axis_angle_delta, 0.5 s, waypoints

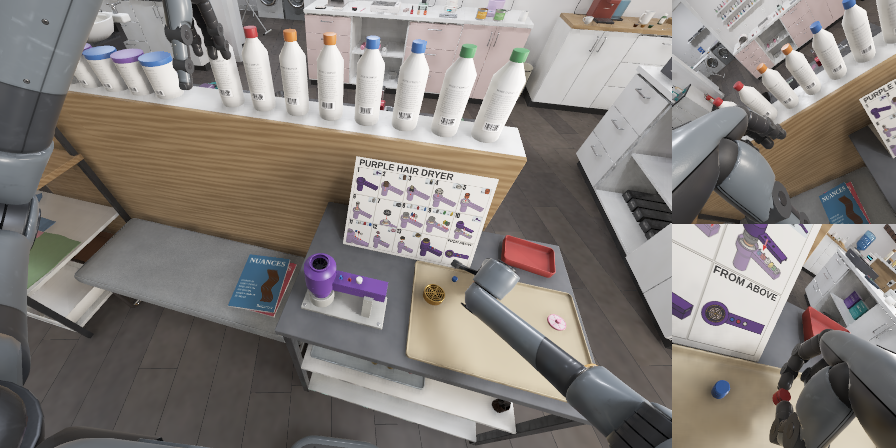R 595 -374 875, 3 -1 -100, 80 -60 3, 3, tips 17 31 107, 25 58 109, 6 45 63, -13 42 57. L 562 251 1471, 0 0 -100, -100 0 0, 96, tips 17 13 122, 29 -106 123, 6 -107 125, -18 -107 121. Base. Camera 128 8 1625, 66 7 -75, 10 -99 0

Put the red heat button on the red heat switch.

right position: -1.3 5.9 4.8; rotation: 0.01 -0.03 1.00 5.1; gripper: 0.1; thumb: 0.1 0.3 -0.1; index: 0.0 -0.3 -0.2; middle: 0.0 0.0 0.0; ring: 0.0 -0.1 0.1
left position: 0.0 0.0 0.0
base: 0.0 0.0 0.0
